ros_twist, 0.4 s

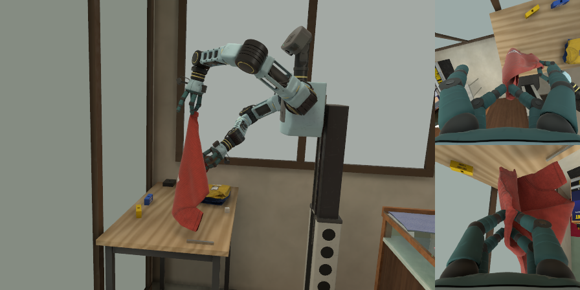R 477 10 1100, 66 48 -57, -63 77 -9, 0, tips 18 -6 132, 19 10 132, -19 8 133, -19 -8 132. L 525 148 1358, 21 4 -98, -21 -97 -9, 112, tips 19 71 129, 19 -70 129, -19 -8 128, -19 8 128. Base. Camera 256 1559 1450, 10 -98 -16, -99 -11 4

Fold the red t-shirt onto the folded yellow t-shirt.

right_twist: {linear: {x: -0.021, y: -0.065, z: 0.049}, angular: {x: -0.28, y: 0.13, z: 0.25}}
right_gripper: {position: 0.000}
right_thumb: {thumb_x: 0.000, thumb_y: 0.000, thumb_z: 0.000}
right_index: {index_x: 0.000, index_y: 0.000, index_z: 0.000}
right_middle: {middle_x: 0.000, middle_y: 0.000, middle_z: 0.000}
right_ring: {ring_x: 0.000, ring_y: 0.000, ring_z: 0.000}
left_twist: {linear: {x: -0.031, y: 0.022, z: -0.024}, angular: {x: 0.08, y: 0.04, z: -0.54}}
left_gripper: {position: 0.112}
left_thumb: {thumb_x: 0.000, thumb_y: 0.000, thumb_z: 0.000}
left_index: {index_x: 0.000, index_y: 0.000, index_z: 0.000}
left_middle: {middle_x: 0.000, middle_y: 0.000, middle_z: 0.000}
left_ring: {ring_x: 0.000, ring_y: 0.000, ring_z: 0.000}
cmd_vel: {linear: {x: 0.000, y: 0.000}, angular: {z: 0.000}}
